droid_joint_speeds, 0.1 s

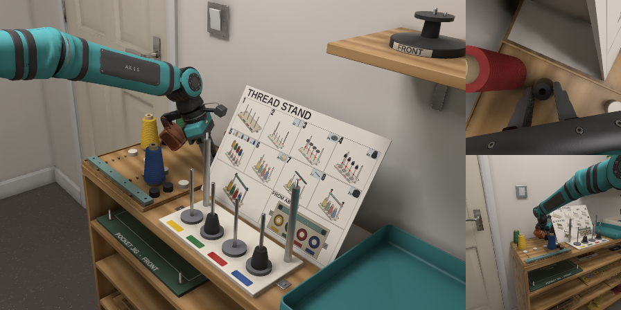R joints 12 9 102 -22 58 -112, 746 -218 47, 13 -35 -93, -94 -34 0, 30. Camera -221 -841 648, 77 44 -46, 52 -86 4

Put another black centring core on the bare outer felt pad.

[0.03, -0.18, -0.04, 0.05, 0.19, -0.12, 0.78]
